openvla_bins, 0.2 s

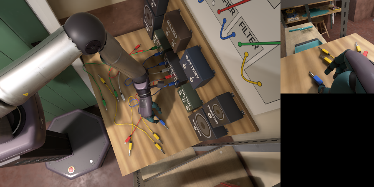R 86 111 849, 57 45 68, -34 89 -30, 16, tips 15 25 125, 15 68 126, 6 43 74, -10 40 66, -21 39 60. Base. Camera 892, 4 -30 -95

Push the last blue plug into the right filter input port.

135 138 138 127 126 123 42 128 128 128 128 128 128 128 128 128 128 128 128 128 128 128 128 128 128
